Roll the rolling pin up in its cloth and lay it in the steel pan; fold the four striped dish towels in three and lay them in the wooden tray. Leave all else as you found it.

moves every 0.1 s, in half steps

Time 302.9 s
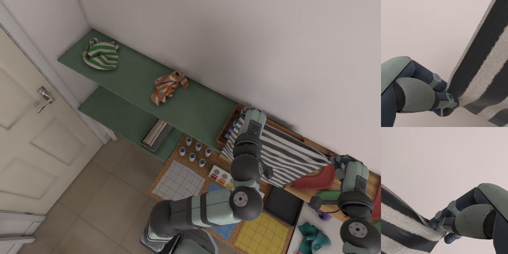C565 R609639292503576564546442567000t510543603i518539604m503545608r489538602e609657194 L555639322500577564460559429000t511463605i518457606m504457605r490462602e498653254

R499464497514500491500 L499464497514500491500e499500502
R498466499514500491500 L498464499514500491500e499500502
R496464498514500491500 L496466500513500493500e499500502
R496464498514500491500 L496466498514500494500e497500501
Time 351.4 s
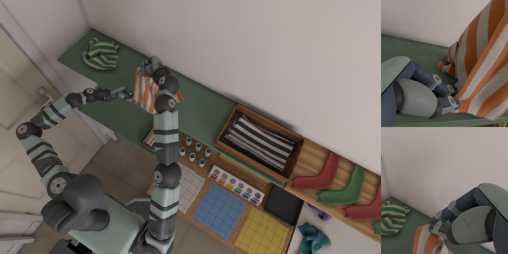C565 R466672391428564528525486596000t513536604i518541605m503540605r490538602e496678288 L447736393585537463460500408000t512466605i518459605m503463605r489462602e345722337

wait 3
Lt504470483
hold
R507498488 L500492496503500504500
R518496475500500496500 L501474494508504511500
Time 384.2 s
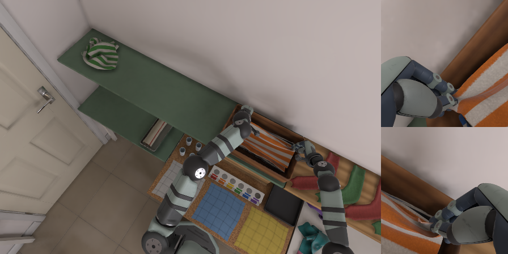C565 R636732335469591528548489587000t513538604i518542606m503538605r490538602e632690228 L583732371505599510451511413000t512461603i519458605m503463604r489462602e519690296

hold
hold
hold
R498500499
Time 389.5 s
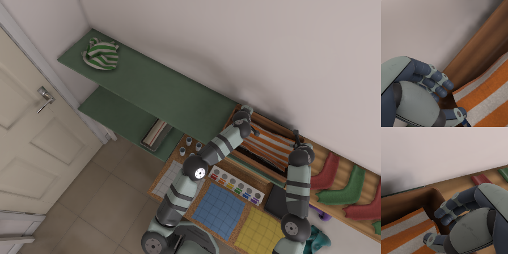C565 R637730337483588545599513510022t513522604i518557605m504557605r489557602e603692250 L583731371506599509451511413027t513481604i518441605m503441605r489441602e519690296

R499498493500498500500 L498496495
R499480490497486496500 L497478494500502500500
R499462488496472491500e509476482 L495458493500506500500
R501450485495466488500e509472480 L493448492500508500500
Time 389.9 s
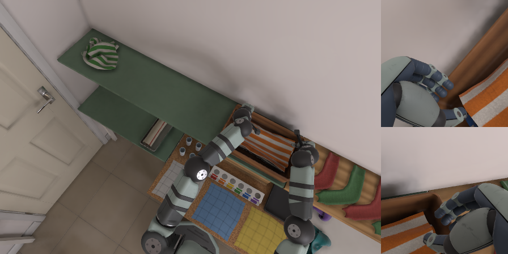C565 R637724336482590541597510523022t513522604i518557605m504557605r489557602e604689248 L583726371506599509449510415027t513481604i518441605m503441605r489441602e520689295

R501452482494466490500e502482488 L492448489500510500500
R499460486494466490500e507484488 L491456486500512500500
R494470486497466489500e519480481 L488466484500512500500
R490474485497466489500e523480474 L484474483499512502500
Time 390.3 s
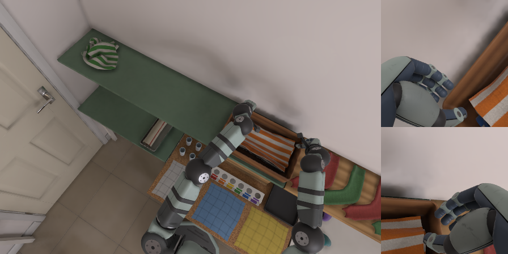C565 R637716334479592532589504546022t513522604i518557605m504557605r489557602e606684243 L581717369506599508442510419027t513481604i518441605m503441605r489441602e521686292

R489474483497466489500 L485476481499514502500
R490476481497466489500 L486474479499514502500
R489476483497466489500 L486476479499514502500
R491474484497466489500 L486476479500514500500
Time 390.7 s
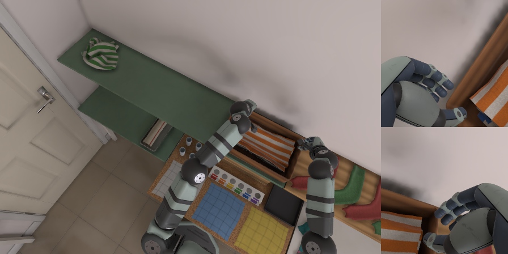C565 R635711331480595525575499566022t513522604i518557605m504557605r489557602e610679237 L579712365505600507434509426027t513481604i518441605m503441605r489441602e518683292

R490476485497466489500 L485476481498514499500
R490474485497466489500 L484474483497514501500
R490476485497466489500 L487476482499514502500
R491474484499464490500 L488474480499514502500
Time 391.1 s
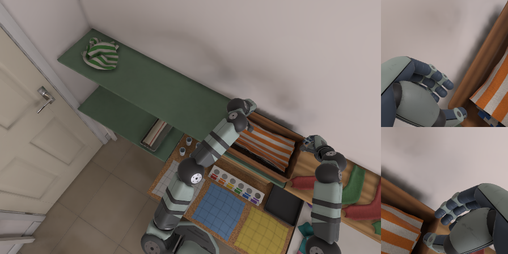C565 R633706328482597517555496583022t513522604i518557605m504557605r489557602e612676233 L577706362506600505426508433027t513481604i518441605m503441605r489441602e515680291

R489476483499466490500 L486474479499514502500
R489476483498466487500 L486474479500514500500
R489476483498466487500 L485474481500512500500
R488474484497466489500 L484476483497514501500
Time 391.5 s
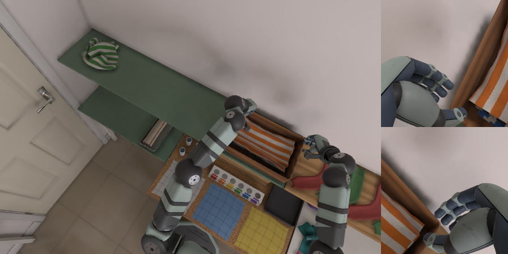C565 R631701325486598511532494595022t513522604i518557605m504557605r489557602e612674231 L574701359505600504420507440027t513481604i518441605m503441605r489441602e512677289

R490476485497466489500 L487476482497514501500
R490476485497466489500 L489476483499514502500
R490478485497468489500 L489476483500512500500
R491484488498480495500 L491484486500508500500
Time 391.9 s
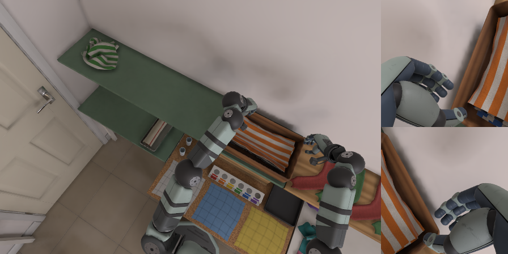C565 R630696323492599506508495599022t513522604i518557605m504557605r489557602e610673231 L572696356505600503415506448027t513481604i518441605m503441605r489441602e512676288

R495494493499492497500
hold
hold
hold
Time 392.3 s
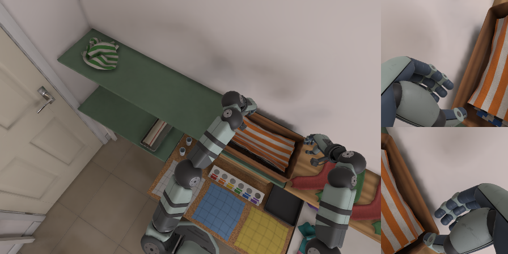C565 R630696323492600506507495600022t513522604i518557605m504557605r489557602e609673232 L572696356505600503414505449027t513481604i518441605m503441605r489441602e512675288

L498500495
hold
R497500494
R498500495
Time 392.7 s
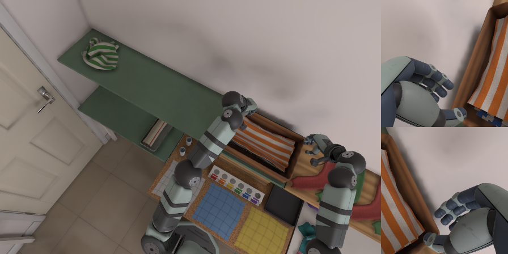C565 R630696323492600506507495600022t513522604i518557605m504557605r489557602e610673231 L572696355505600503414505449027t513481604i518441605m503441605r489441602e512675288

hold
hold
hold
B500503500
B499510500
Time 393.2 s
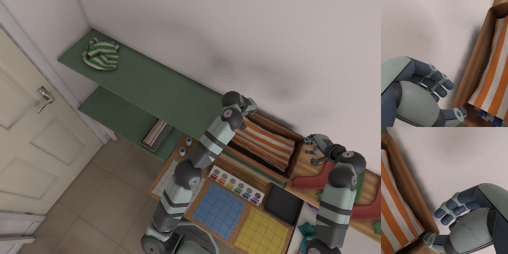C565 R630696323492600506507495600022t513522604i518557605m504557605r489557602e609673232 L572696356505600503414505449027t513481604i518441605m503441605r489441602e512675288

B498522499
R489498499500500500500 B497533499
B496543499
B494552499
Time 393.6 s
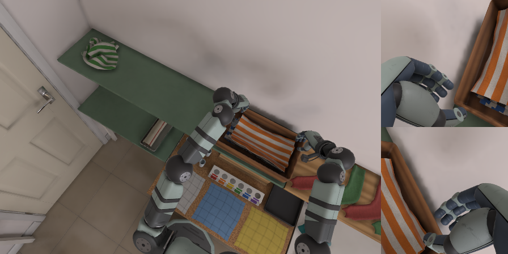C565 R619696327492599506507495600022t513522604i518557605m504557605r489557602e598673237 L562696360504600503414505449027t513481604i518441605m503441605r489441602e500675293

B494557499
B494560499
B494561499
B494559498
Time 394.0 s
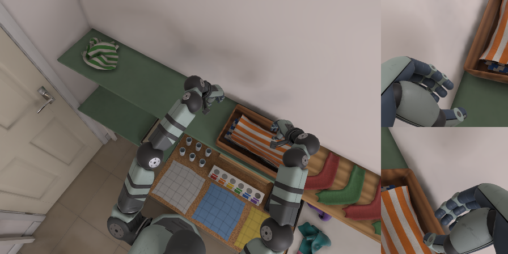C565 R598696336492600506507495600022t513522604i518557605m504557605r489557602e575673246 L540696369505600503414506449027t513481604i518441605m503441605r489441602e478675303

B495555498
B495549499
B496540500
B497531500
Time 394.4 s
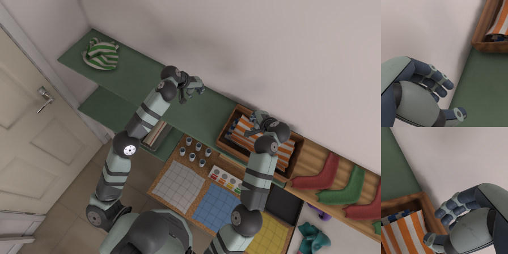C565 R577696345492600505508495600022t513522604i518557605m504557605r489557602e556673254 L520696379505600502414506450027t513481604i518441605m503441605r489441602e459675312

B498519499
B499508499
B500505500
B500509500
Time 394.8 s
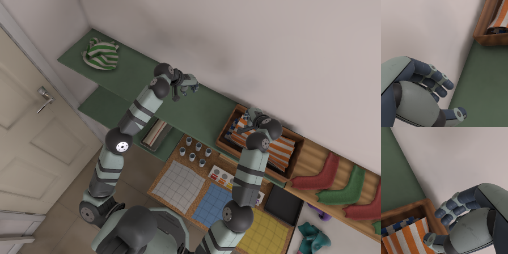C565 R572696348492600506508495600022t513522604i518557605m504557605r489557602e551673256 L514696381505600503414505450027t513481604i518441605m503441605r489441602e454675314

B500518500
B500527500
B500535501
B500542500
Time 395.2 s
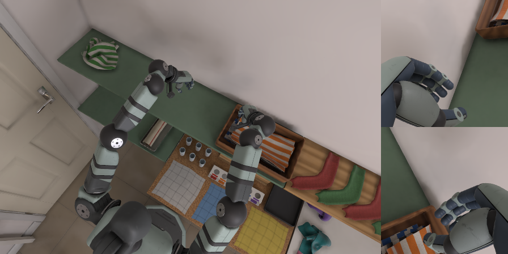C565 R563696352492599506508495600022t513522604i518557605m504557605r489557602e541673262 L506696386504600503414505450027t513481604i518441605m503441605r489441602e444675319

B500547500
B500552500
B500556500
B500560500
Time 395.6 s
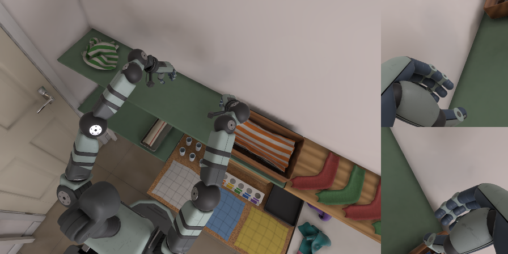C565 R545696363492599506508495600022t513522604i518557605m504557605r489557602e523673272 L487696397505600503414505450027t513481604i518441605m503441605r489441602e426675330

B500562500
B500564501
B500566501
B500566500
